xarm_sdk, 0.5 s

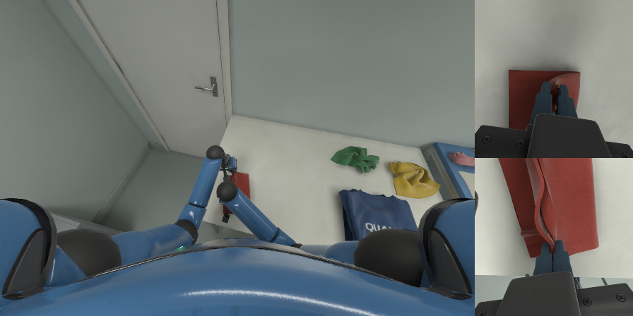R 338 20 893, 15 -8 -99, 0 -100 8, 6. L 511 23 893, 17 -31 -94, -5 -95 30, 11. Base. Head 0 57. Camera 100 0 1652, 54 0 -84, 0 -100 0
right.set_servo_cartesian([337.6, 19.6, 893.4, 175.4, -8.7, 0.6])
right.set_gripper_position(54)
left.set_servo_cartesian([510.7, 22.7, 893.1, 162.0, -10.2, 0.2])
left.set_gripper_position(103)
base.move(0.0, 0.0, 0.0)
head.move(0.0, 57.3)

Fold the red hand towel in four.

right.set_servo_cartesian([337.1, 40.4, 861.1, 173.2, -6.6, 0.4])
right.set_gripper_position(31)
left.set_servo_cartesian([510.1, 45.3, 860.7, 157.8, -9.2, 0.0])
left.set_gripper_position(64)
base.move(0.1, 0.0, 0.0)
head.move(0.1, 57.3)
